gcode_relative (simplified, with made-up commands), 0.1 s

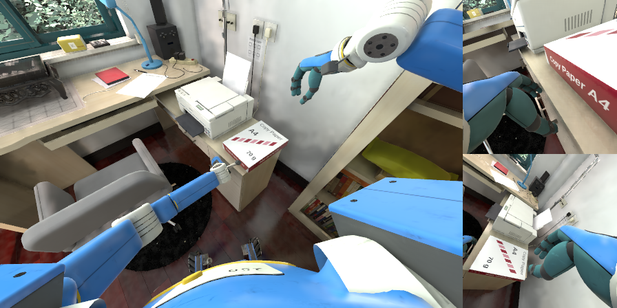R 501 -302 1036, 10 1 -100, 99 10 10, 25, tips 15 27 124, 21 66 125, 4 67 125. L 603 -72 574, 23 -37 -90, -88 -48 -3, 74, tips 15 -2 124, 22 -91 126, 4 -92 125. Base. Head -12 52. Camera 126 -16 1290, 61 -12 -78, -20 -98 0

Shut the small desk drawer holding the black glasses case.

T1 G91 G1 X0.0 Y0.0 Z0.0 A0.0 B0.0 C0.0 S24.8
T2 G91 G1 X-4.5 Y6.2 Z1.9 A0.0 B0.0 C0.0 S74.4
